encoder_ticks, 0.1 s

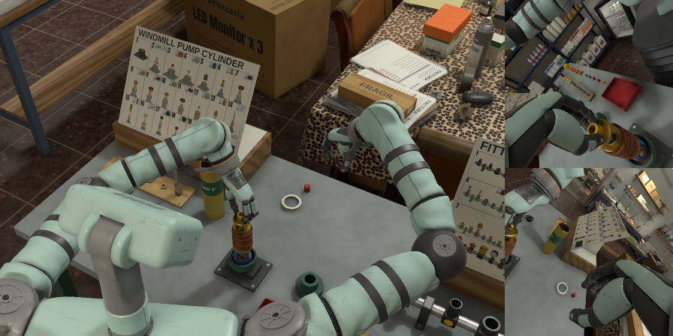R joints 79 83 -53 87 131 -82 8, 548 -330 321, 0 0 -100, 77 64 0, 33, tips 13 17 104, 20 62 106, 5 62 105. L joints 92 13 -57 56 142 -103 -35, 467 -118 214, 0 0 -100, 60 80 0, 13, tips 13 -27 104, 20 -53 105, 5 -53 105. Torso joints 259. Base. Camera -414 -245 1214, 72 8 -69, 10 -100 -1
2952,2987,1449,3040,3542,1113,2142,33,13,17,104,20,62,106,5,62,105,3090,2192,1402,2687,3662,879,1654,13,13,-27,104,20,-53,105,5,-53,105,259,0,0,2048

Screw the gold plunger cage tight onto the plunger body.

2953,2987,1449,3041,3542,1113,2144,33,13,16,104,20,62,106,5,62,105,3063,2252,1388,2819,3546,1027,1799,15,13,-26,104,20,-54,105,5,-54,104,259,0,0,2048
